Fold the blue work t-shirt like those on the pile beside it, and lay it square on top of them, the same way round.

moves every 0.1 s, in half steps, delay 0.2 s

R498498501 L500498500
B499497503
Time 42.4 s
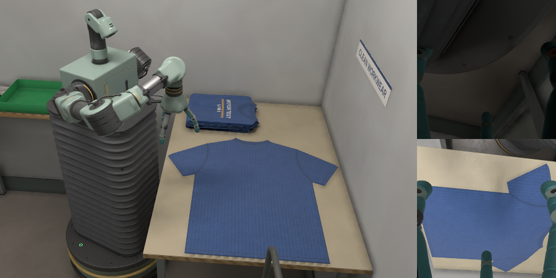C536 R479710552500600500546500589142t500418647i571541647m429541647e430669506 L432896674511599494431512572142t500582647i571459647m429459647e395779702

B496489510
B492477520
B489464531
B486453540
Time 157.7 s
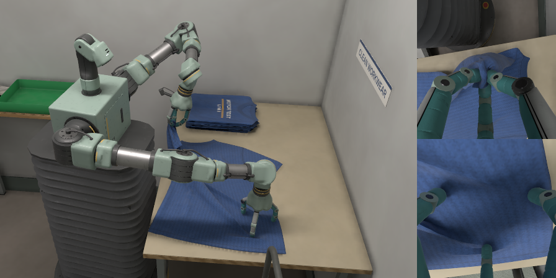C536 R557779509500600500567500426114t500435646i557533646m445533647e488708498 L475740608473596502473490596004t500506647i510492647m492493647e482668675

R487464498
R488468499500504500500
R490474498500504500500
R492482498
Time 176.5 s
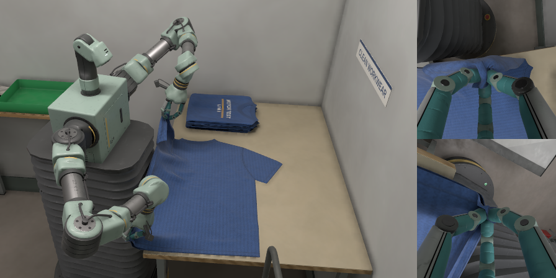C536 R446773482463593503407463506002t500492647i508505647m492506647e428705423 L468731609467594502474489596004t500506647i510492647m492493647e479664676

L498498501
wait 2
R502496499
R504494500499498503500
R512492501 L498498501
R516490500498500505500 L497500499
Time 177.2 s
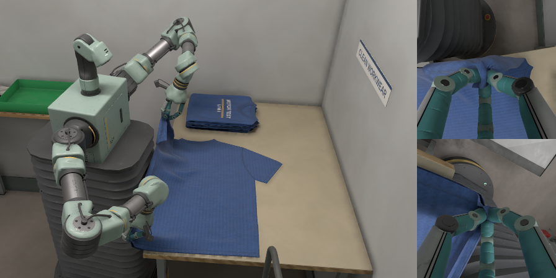C536 R446772481463593503408462506002t500492647i508505647m492506647e428705423 L468731609467594502474489596004t500506647i510492647m492493647e479664676

R521486500499500507500 L499502498
R525484500500500509500 L499502498
R530484500500500509500 L499504498
R532484501501500511500 L498508496
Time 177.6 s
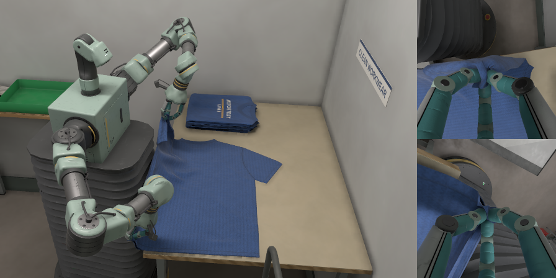C536 R449771481460591502409459506002t500492647i508505647m492506647e431704424 L468732608467594502474489596004t500506647i510492647m492493647e479664676

R534484500501500511500 L498512496
R536484499499500512500 L500514496
R534486500500498513500 L500516496
R534490500500498513500 L503518496501498497500
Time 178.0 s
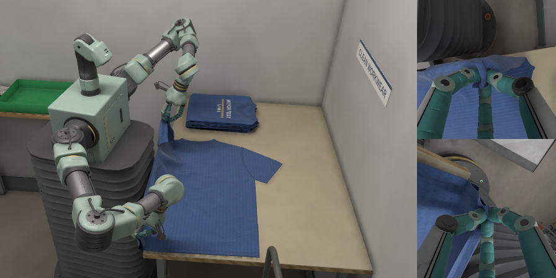C536 R454769481454589503411454506002t500492647i508505647m492506647e436703426 L468733608467594502474489596004t500506647i510492647m492493647e480665675

R530494500500500513500 L503520496
R528496501500500513500 L506522494
R525500500500500513500 L512528493500500500500
R523504501501500515500 L521532493
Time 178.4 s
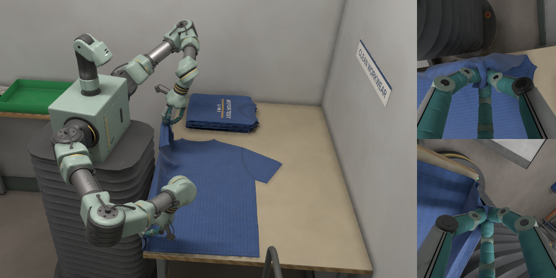C536 R460767481447585503415447505002t500492647i508505647m492506647e442702430 L469737607468595502473489596004t500506647i510492647m492493647e482666674

R521506500501500515500 L533538494
R521508500501500515500 L540542494
R518510500501500515500 L548546492
R518510500501500515500 L550548492
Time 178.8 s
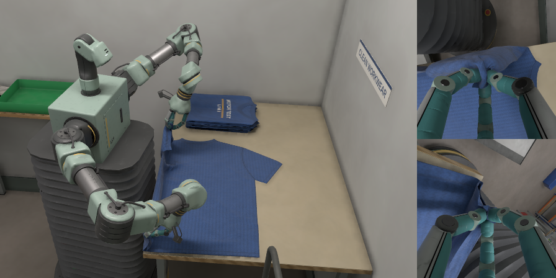C536 R463768481440580504420440505002t500492647i508505647m492506647e448702433 L473742606467595502473488596004t500506647i510492647m492493647e485669673

R516512500500500516500 L554550491
R516512500500500516500 L553550492
R516512500501500515500 L551550493
R516510500500500513500 L548548492
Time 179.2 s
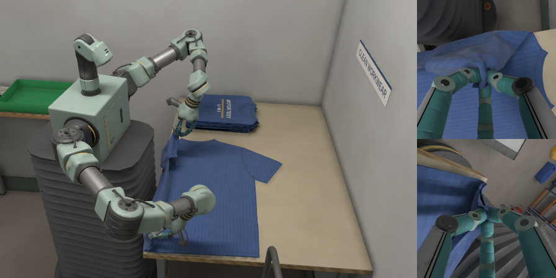C536 R466770481433574504426433505002t500492647i507505647m492506647e453703437 L482750604467594502473488596004t500506647i510492647m492493647e490675670

R516508500500500513500 L545546494
R516508500499500512500 L542544494
R516508500501500511500 L540542494
R516510500501500511500 L540542494499500498500
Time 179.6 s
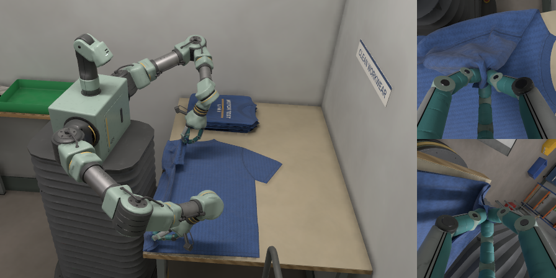C536 R469772481427569504431427504002t500492647i507505647m492506647e458704441 L490759603467594502474488596004t500506647i510492647m492493647e494680667

R516510500501500511500 L540542494
R516508500501500511500 L540542494
R515508499501500511500 L538540495501500497500
R513508500501500511500 L536538495
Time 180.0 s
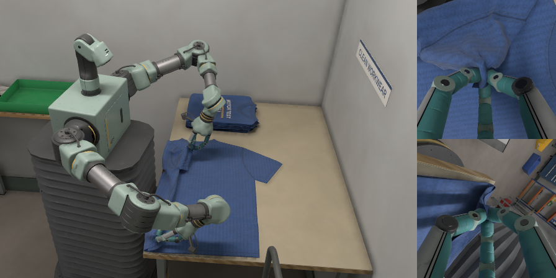C536 R472773481423564505436423504002t500492647i507505647m492506647e462705445 L497766602467595502473489596004t500506647i510492647m492493647e496685665

R511508499500498509500 L529534496
R509506500499498507500 L528528497
R506504499499500507500 L521524498499500498500
R506502499 L519518497
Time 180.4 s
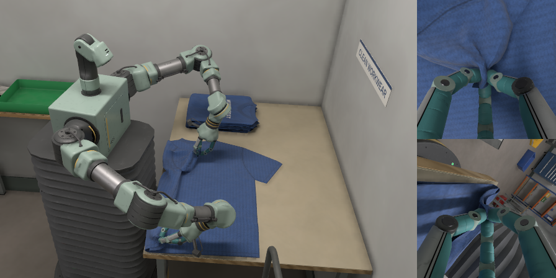C536 R475775481420559505441419503002t500492647i507505647m492506646e466706449 L503772602468595503474488596004t500506647i510492647m492493647e499689662

R504502500500500504500 L512516498
L511510499499500498500
hold
hold
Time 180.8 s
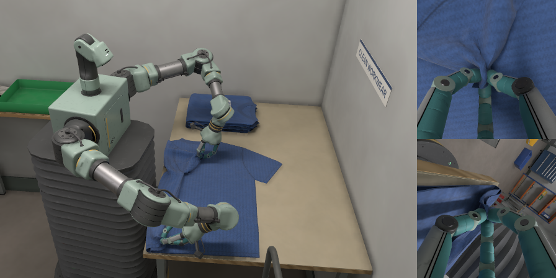C536 R476776481418557505443418504002t500492647i507505647m492506646e468707452 L506776601469595502474489596004t500506647i510492647m492493647e500692660

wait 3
L497498499
hold
R500498500501500502500 L500498500
R502498499 L502498499
R506498499 L507498501501500497500
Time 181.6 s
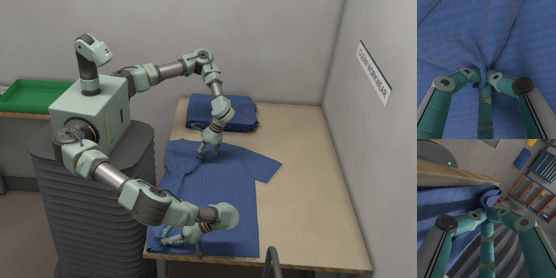C536 R476776481418556504444417503002t500492647i507505647m492506646e469707453 L507777601469595502473490596004t500506647i510492647m492493647e500693660

R511498499 L511498499
R515498499 L515500499
R516498500501500502500 L517500498501500497500
R516500500 L518500500
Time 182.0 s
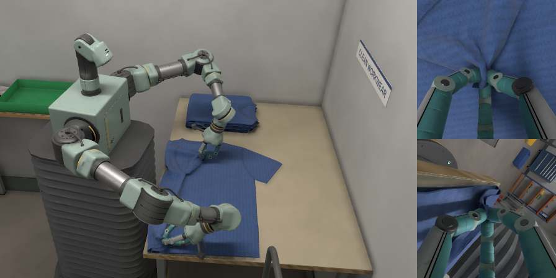C536 R478776481417556505444417503002t500492647i507505647m492506646e470707454 L508777601470595502473489596004t500506647i510492647m492493647e501693660

R515500499 L516498500500500496500
R515500499499502503500 L516498500
R515498499 L515498499
R513498500 L513500500
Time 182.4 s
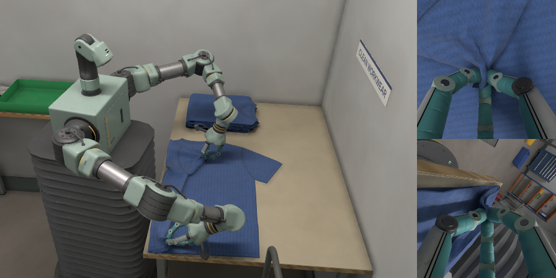C536 R481776481417555505445416503002t500492647i507505647m492506646e472707457 L512777601471596502473490596004t500506647i510492647m492493647e501693659

R509498500 L511500499499500498500
L506498499
R500498500
hold
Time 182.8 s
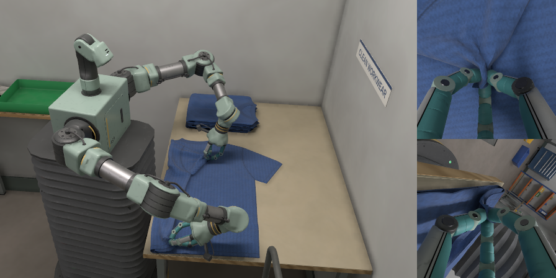C536 R483776480416554506446416504002t500492647i507505647m492506646e474707460 L514778601472596502473490596004t500506647i510492647m492493647e502693658

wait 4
Rt500520487i476485479m524485480 Lt500481486i476516480m524516479
Rt500501496i494496493m506496493 Lt500502496i495505493m504505493
Rt500485499i511505499m489505499 Lt500517499i513495499m485494499
R497496499501500497500t500482501i515508501m485508501 Lt500523500i517491500m481491500
